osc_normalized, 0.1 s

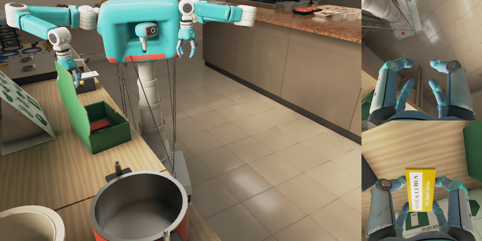R 370 -346 125, 1 0 -100, 75 -66 0, 67, tips 0 -43 123, 37 0 123, 0 37 123, -43 0 123. L 292 200 197, 2 -2 -100, -49 87 -3, 50, tips 0 32 123, 32 0 123, 0 -32 123, -32 0 123. Base. Camera 1631 -9 607, -86 11 -50, 14 99 -4

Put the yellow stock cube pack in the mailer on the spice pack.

[0.106, 0.100, 0.004, -0.003, 0.009, 0.066, 0.17, 0.000, 0.000, 0.000, 0.000, 0.000, -0.006, 0.000, 0.000, 0.000, 0.006, 0.000, -0.006, 0.000, 0.000, 0.000, 0.000, 0.000, 0.000, 0.19, 0.000, 0.000, 0.000, 0.000, 0.000, 0.000, 0.000, 0.000, 0.000, 0.000, 0.000, 0.000, 0.000, 0.000, 0.000]
